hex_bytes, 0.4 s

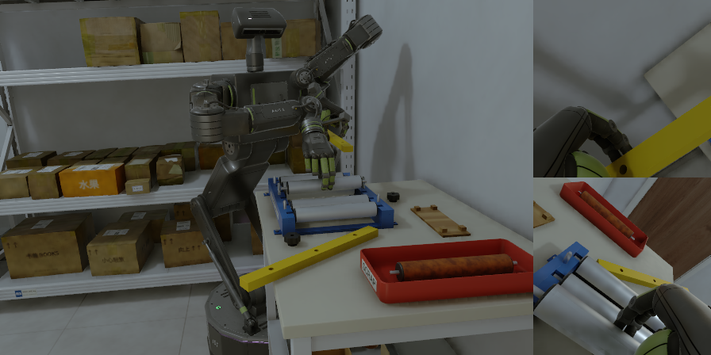R 141 301 1006, 2 99 -11, 10 -11 -99, 29, tips 15 24 124, 23 69 125, 6 69 125, -10 42 56, -22 41 51. L 216 231 1318, -1 100 -1, -100 -1 -8, 23, tips 15 -28 124, 24 -65 125, 6 -66 125, -10 -43 56, -22 -42 51. Base. Camera 380, -1 27 96, 100 5 0

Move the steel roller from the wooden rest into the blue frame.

8087FB8267FA7E67FDD947E37F680080C8047FA8008008008068137EB800800800800800800800800800EA6800800800800800800800800800800800800800800800800800800
